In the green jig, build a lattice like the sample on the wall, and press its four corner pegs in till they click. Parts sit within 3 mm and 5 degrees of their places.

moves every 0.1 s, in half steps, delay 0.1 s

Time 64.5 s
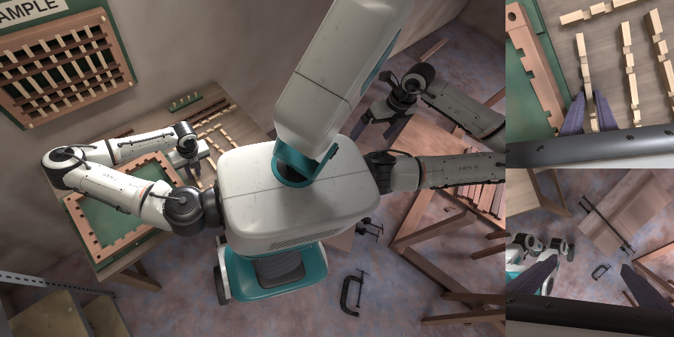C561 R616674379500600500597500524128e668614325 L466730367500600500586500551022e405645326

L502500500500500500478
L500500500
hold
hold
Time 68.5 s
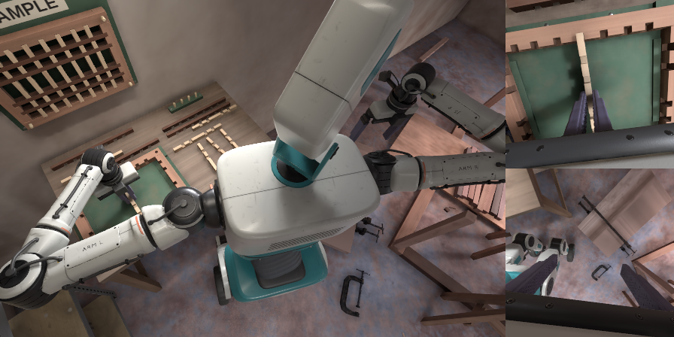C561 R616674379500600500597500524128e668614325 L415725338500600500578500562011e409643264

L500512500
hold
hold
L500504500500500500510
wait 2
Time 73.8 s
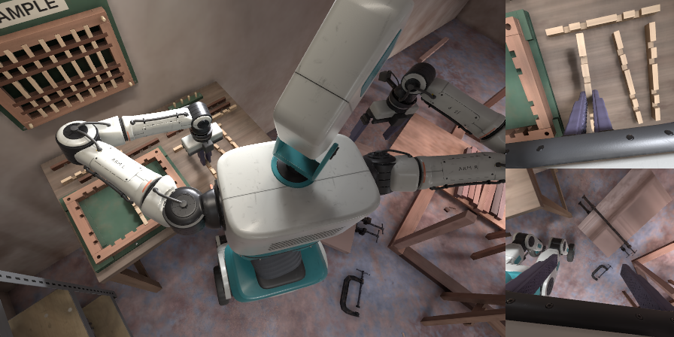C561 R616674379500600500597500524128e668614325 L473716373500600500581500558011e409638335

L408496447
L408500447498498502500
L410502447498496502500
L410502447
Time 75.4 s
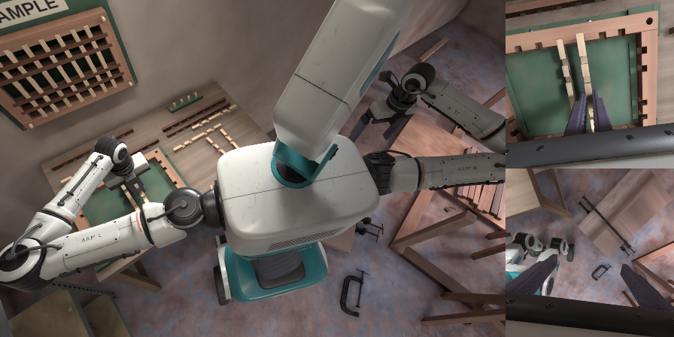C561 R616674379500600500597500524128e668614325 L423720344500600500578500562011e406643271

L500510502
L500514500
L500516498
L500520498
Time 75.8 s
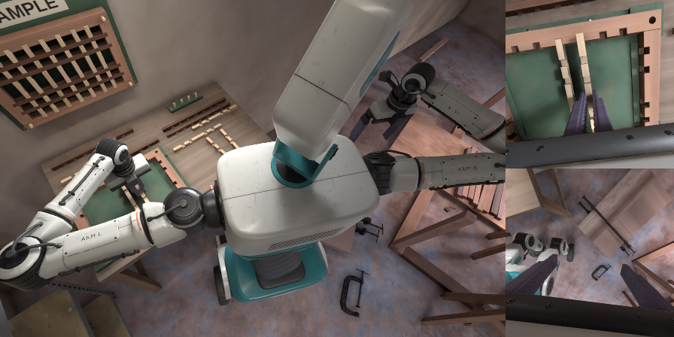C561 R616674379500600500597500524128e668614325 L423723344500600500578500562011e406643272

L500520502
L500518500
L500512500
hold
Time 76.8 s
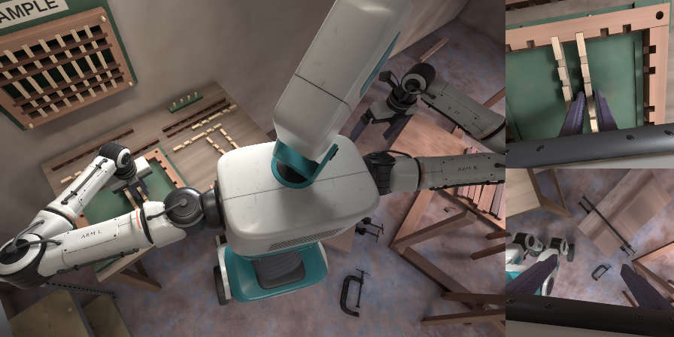C561 R616674379500600500597500524128e668614325 L423727344500600500578500562021e405643273

L502474502
L509452507
L540454525500496500500
L573468546
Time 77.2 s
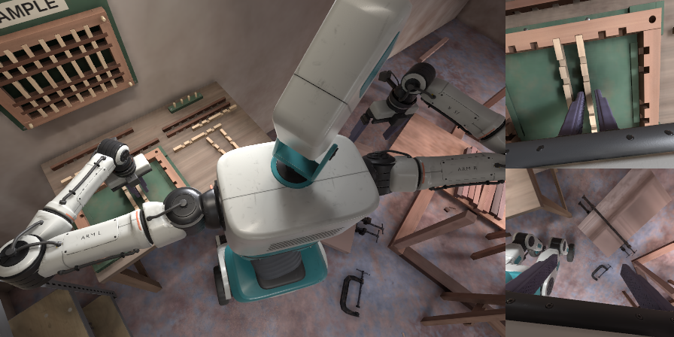C561 R616674379500600500597500524128e668614325 L425720345500600500578500563021e404642275

L588484557500496500500
L592494557500494500500e481486615
Re502500500 L592500557500494500500e492482624
L592502559500494498500e502484627
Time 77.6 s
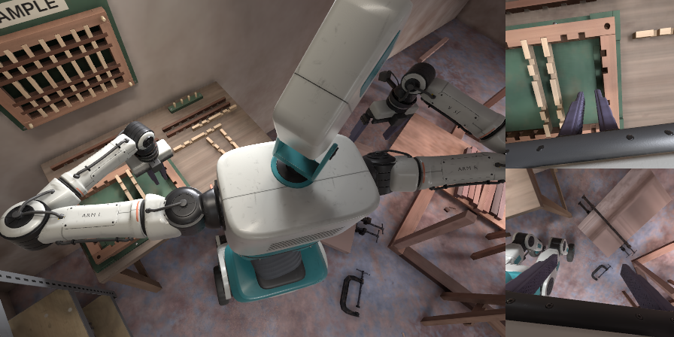C561 R616674379500600500597500524128e668614325 L444716358499600500576501566021e400640302

L590500559500494498500e514490624
L592500557500496498500e526492622
L592500557502496498500e541494620
L592498557502494498500
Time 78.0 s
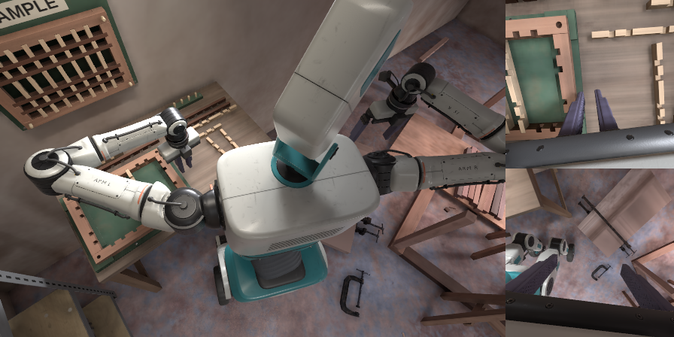C561 R616674379500600500597500524128e668615325 L465717371499600499573501568021e407638330

L592498559502494498500
L592502557500496498500
L590508557500496498500
L582518553502496500500
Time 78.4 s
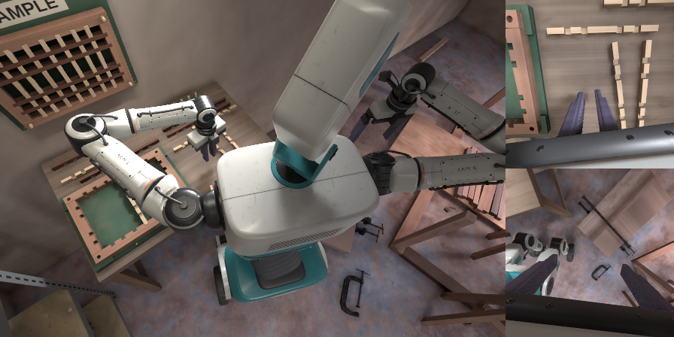C561 R616674379500600500597500524128e668615325 L485717383500600499570501571021e421638353

L553528534502496500500
L525534516e522510522
L508524507e506504504
Le500504500
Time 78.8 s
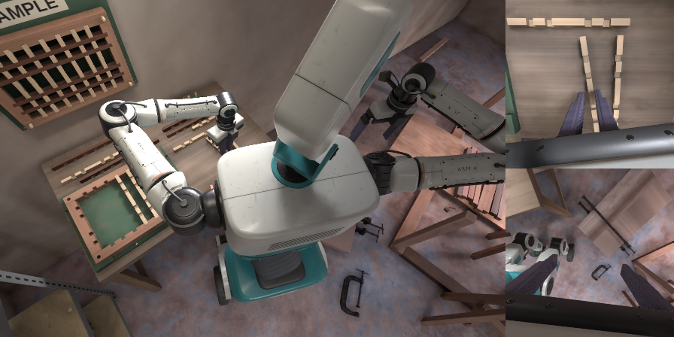C561 R616674379500600500597500524128e668614325 L495723390499600499568501573021e429641360

L500502500
hold
hold
hold
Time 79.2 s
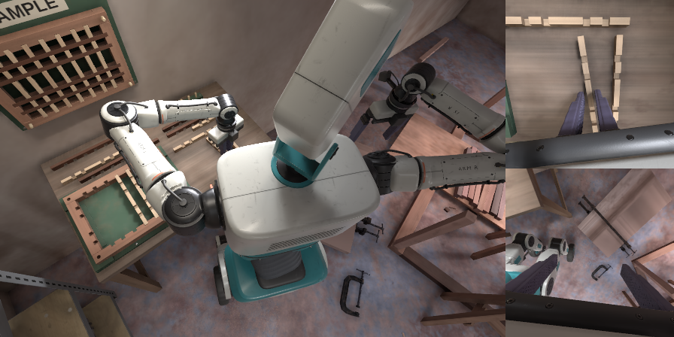C561 R616674379500600500597500524128e668614325 L496723390499600500568500573021e429641360

hold
L498500500
hold
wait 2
L500508500
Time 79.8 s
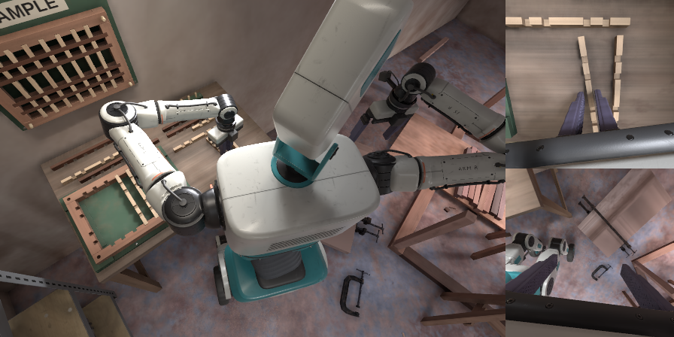C561 R616674379500600500597500524128e668614325 L495723390499600500568500573021e429641359

L500518500
L500530500
L500534500
L500522500
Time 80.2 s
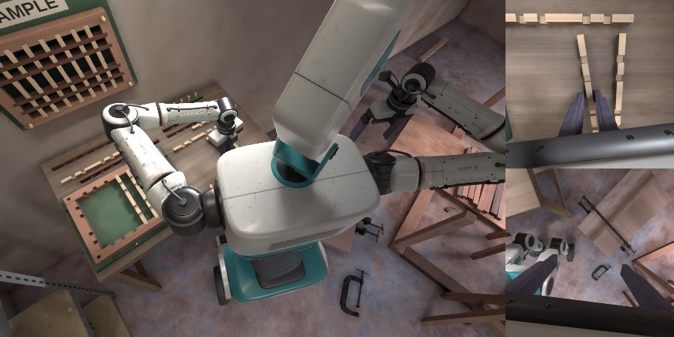C561 R616674379500600500597500524128e668614325 L495729390499600500568501573021e429644360

hold
L500500500
L500500500500500500479
hold
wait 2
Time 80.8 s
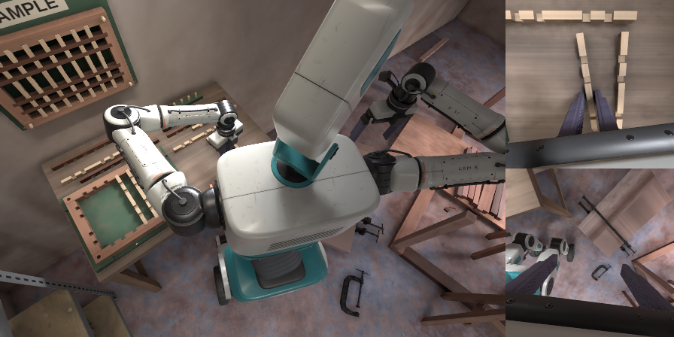C561 R616674379500600500597500524128e668614325 L495730390499600500568501573013e429645360

hold
hold
L500496500
L500476500
L496454498
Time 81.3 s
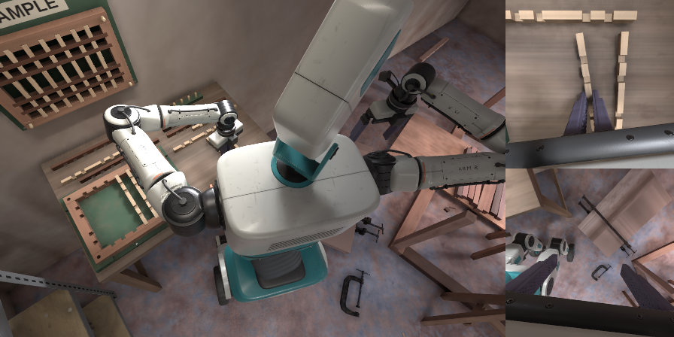C561 R616674379500600500597500524128e668614325 L495729390499600500568501573011e429644360

L477442486500502500500
L456440472500504500500
L435460459500504500500e444472441
L422482452498506500500
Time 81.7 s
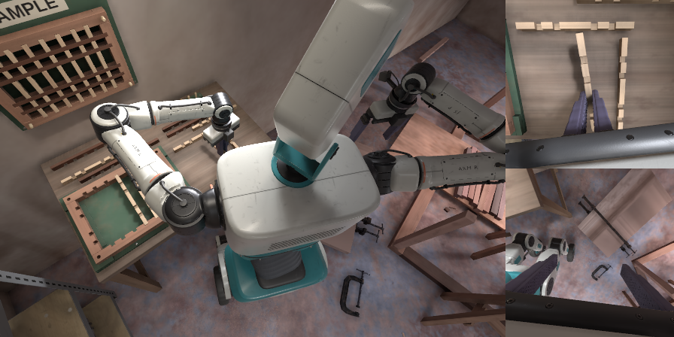C561 R616674379500600500597500524128e668614325 L488717386500600501570499572011e420638351

L416494449498506500500
L414500447498504502500
L414500447498506502500
L416500447498506502500
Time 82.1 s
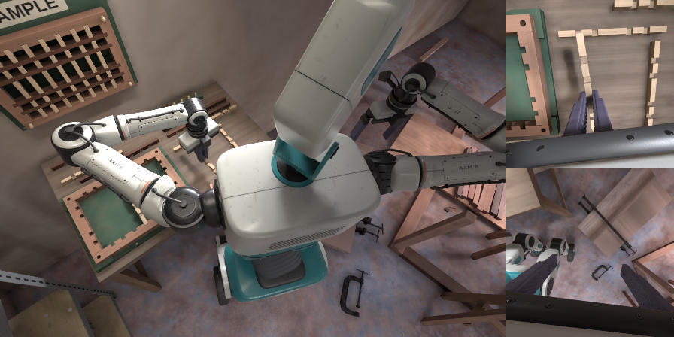C561 R616674379500600500597500524128e668614325 L470715374500600500573500569011e406638329

L416500447500504502500
L416500447500504500500
L414500447498506500500
L416502447498506502500
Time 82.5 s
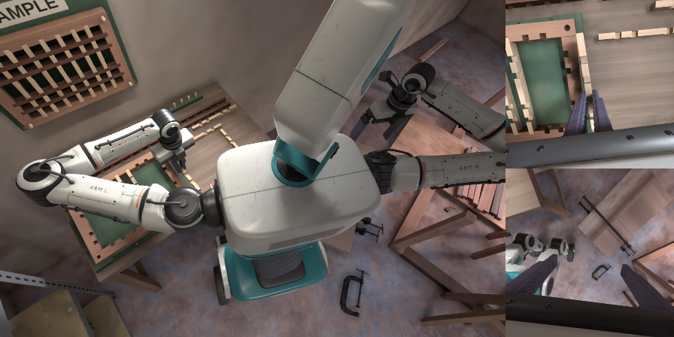C561 R616674379500600500597500524128e668614325 L451715363501600500575499566011e400640303

L418506449500506502500
L424508452500504502500
L445516466498502502500
L467522481498502502500e506508470
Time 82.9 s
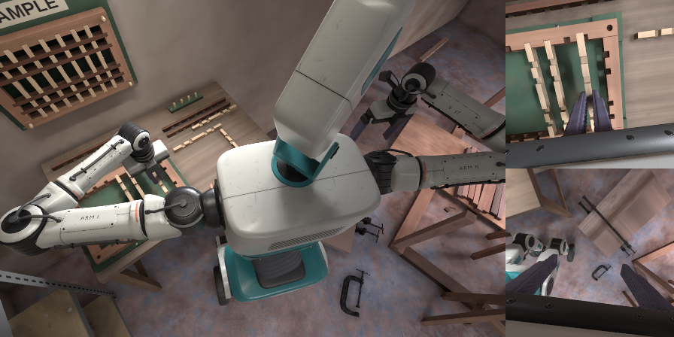C561 R616674378500600500597500524128e668614325 L433717352501600500578499563011e402641283

L485514493e503508486
hold
hold
hold
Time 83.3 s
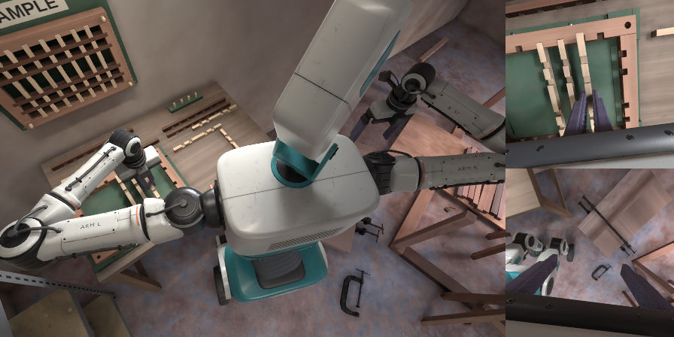C561 R616674379500600500597500524128e668614325 L430719350500600500578500562011e403642281

hold
hold
L500506500
L500510500
L500512500
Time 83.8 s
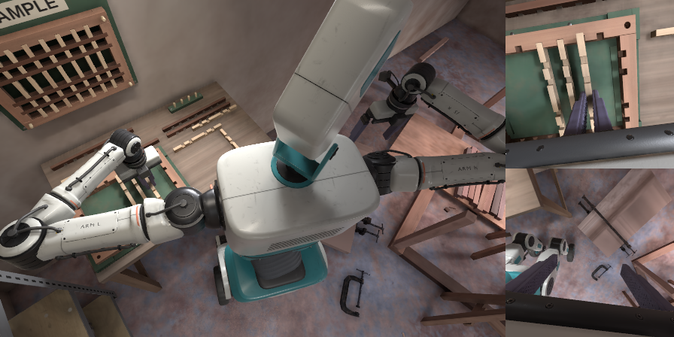C561 R616674379500600500597500524128e668614325 L430720350500600500578500562011e403642281

L500512500
L500516500
L500520500
L502520500
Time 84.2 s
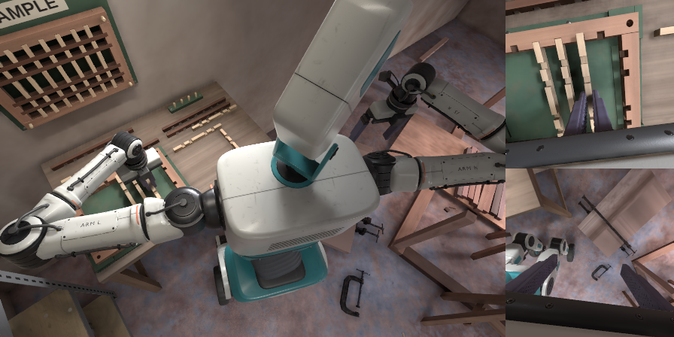C561 R616674379500600500597500524128e668614325 L430724350500600499578500562011e402642282

L500518500502500500500
L500512500
hold
hold
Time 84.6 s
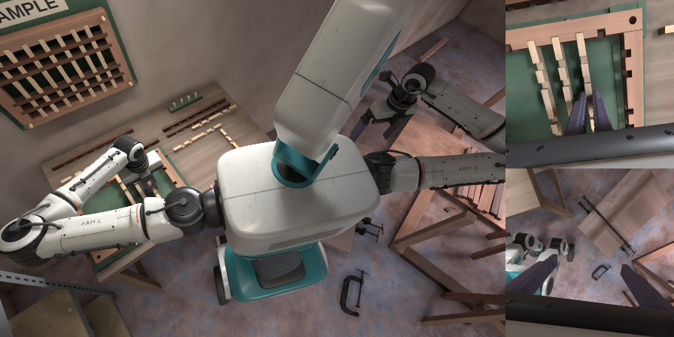C561 R616674379500600500597500524128e668614325 L430726350500600500578500562011e402642283

L500506500500500500510
hold
hold
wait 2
L500500500
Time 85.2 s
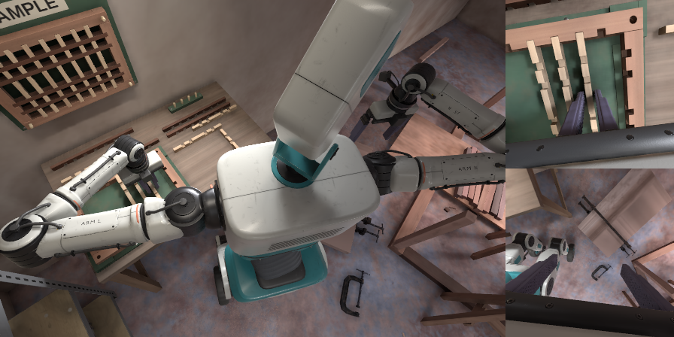C561 R616674379500600500597500524128e668614325 L430727350500600500578500562021e402642283

L500494500
L502476500
L508456505
L534454523
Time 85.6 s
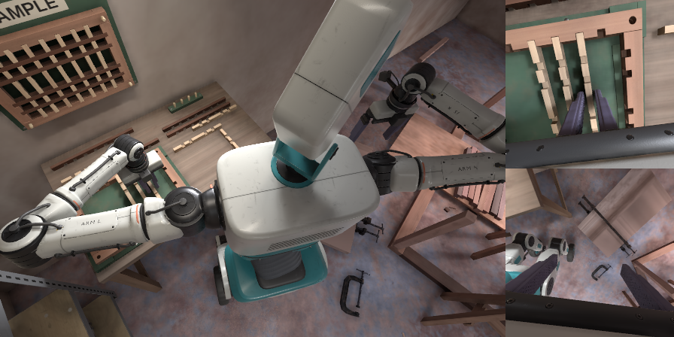C561 R616674379500600500597500524128e668614325 L431723350500600500578500562021e402642282

L563466541
Re500498500 L578482550e488486603
L584492555e497482618
L584496557500498500500e505484619
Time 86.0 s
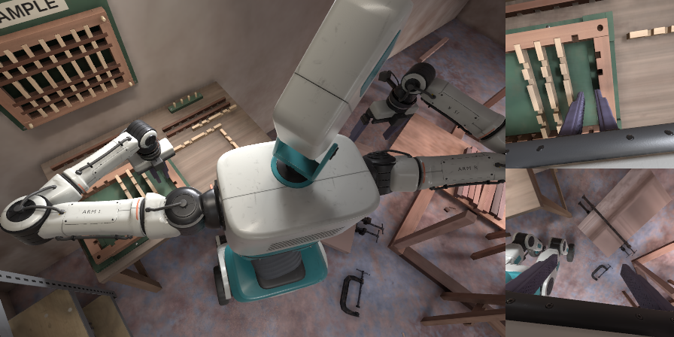C561 R616674379500600500597500524128e668614325 L445717360499600500578500562021e401639304

L586500555e515490616
L586500555e527492614
L586500555e536494609
Re500494500 L586500555e544496604
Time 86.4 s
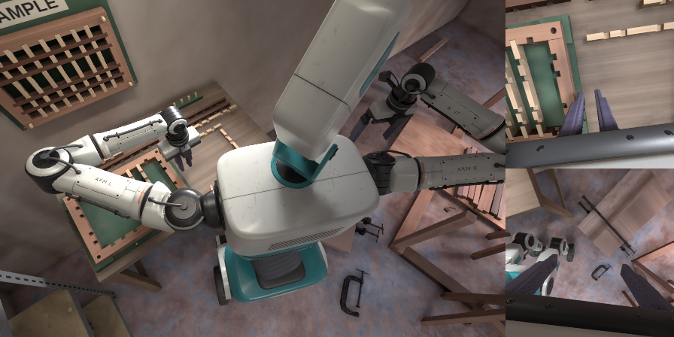C561 R616674379500600500597500524128e668615325 L464716372499600500578501563021e407637330

L586500557e552498598
L586502557e557500591
L586500555502498498500e562502581
L586500555e564504573
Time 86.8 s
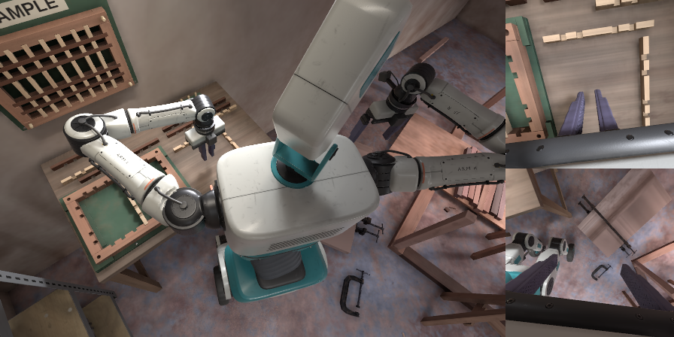C561 R616674379500600500597500524128e668614325 L483716384499600499578501563021e421637352

L584504555e571506568
L580508554e572508560
L572516548e570512550
L548528532
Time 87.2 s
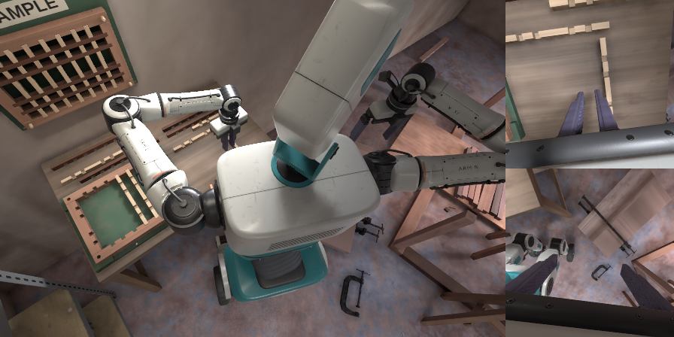C561 R616674379500600500597500524128e668614325 L502718396499600500577501564021e437639366

L521534516
L506522506
hold
hold
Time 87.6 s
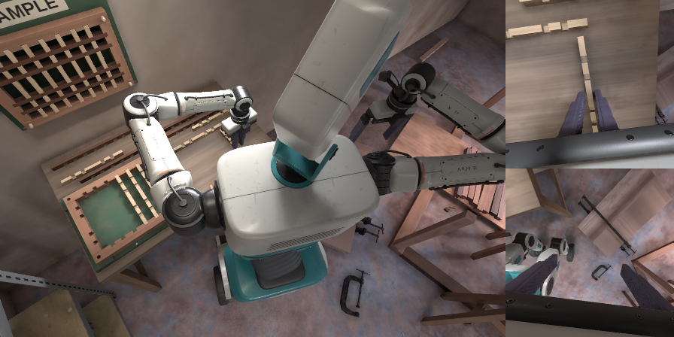C561 R616674379500600500597500524128e668615325 L507723399499600500577500564021e440642367

hold
L498508500
L498518500
L498528500
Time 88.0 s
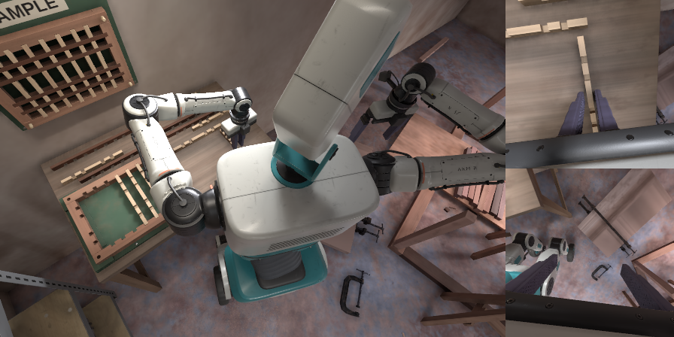C561 R616674379500600500597500524128e668615325 L507725399500600500577500564021e440643367

L500532500
L500522500
L500508500
hold
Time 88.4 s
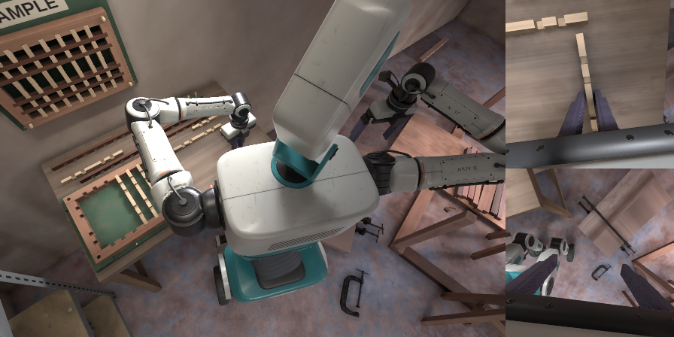C561 R616674379500600500597500524128e668615325 L506730399500600500577500564021e441646367

L500500500500500500479
hold
hold
hold
L500496500
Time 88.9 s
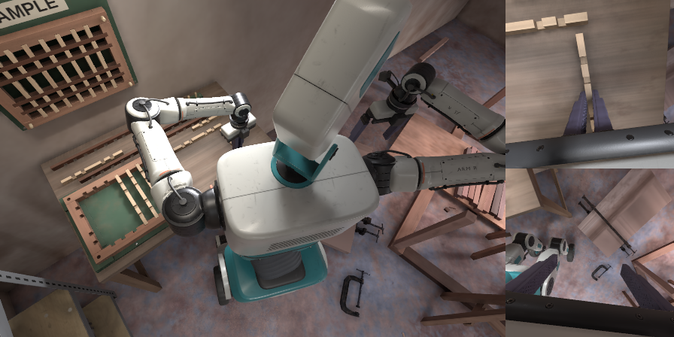C561 R616674379500600500597500524128e668615325 L506730399500600500577500564011e441646367

L500474500
L496450498
L475438484e469464482
L449442466498500500500e449458466
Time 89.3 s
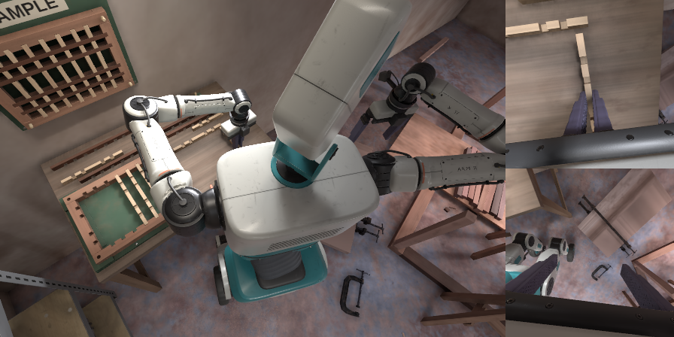C561 R616674379500600500597500524128e668615325 L505723399500600501577500564011e437640366

L427462454
L416484447
L412494443
L410500443
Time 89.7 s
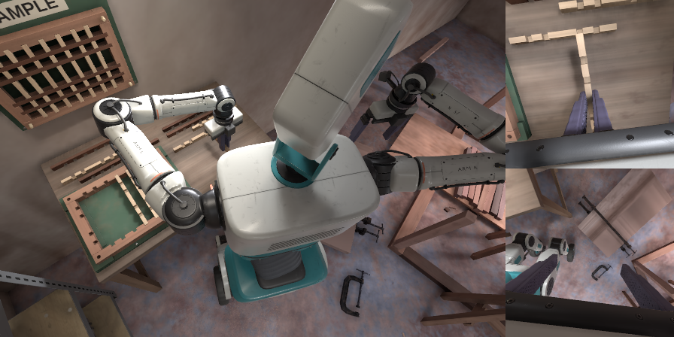C561 R616674379500600500597500524128e668615325 L489715388500600501577499564011e420637351

L410502443498502502500
L410502443
L410500443e446498395
L410500443e455498388
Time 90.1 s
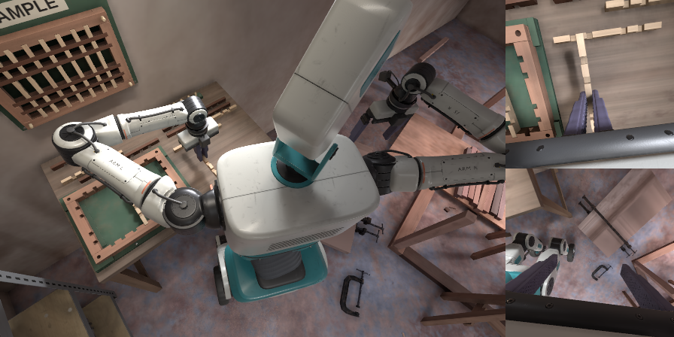C561 R616674379500600500597500524128e668614325 L469715375500600500578500563011e406638329

L410500445e463504383
L412500445e473510382
L412504445500502502500e487510385
L418510447
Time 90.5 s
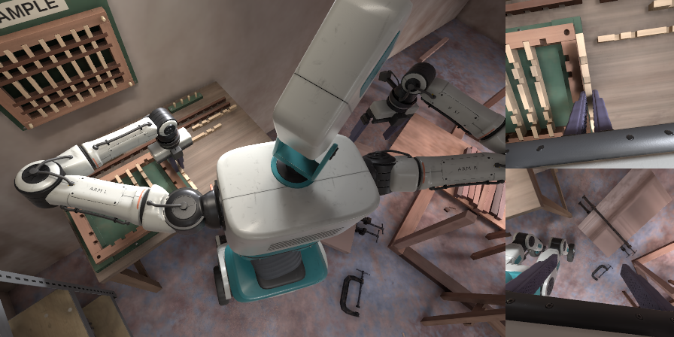C561 R616674379500600500597500524128e668614325 L449715363501600500578499563011e400639302

L441516463
L466522477
L485516491
L494504498
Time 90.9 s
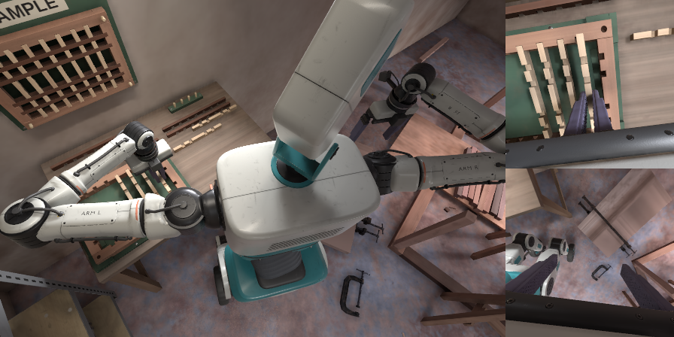C561 R616674379500600500597500524128e668614325 L437719356500600500578500562011e401641290

hold
hold
L500504502
L500506502
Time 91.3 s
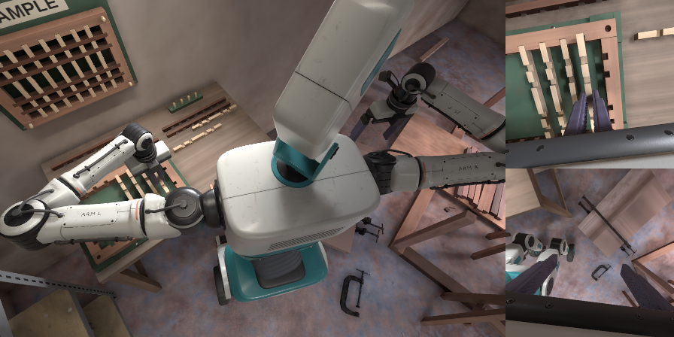C561 R616674379500600500597500524128e668614325 L437720356500600500578500562011e401641291

L500510500
L500512500
L500516502
L500520500
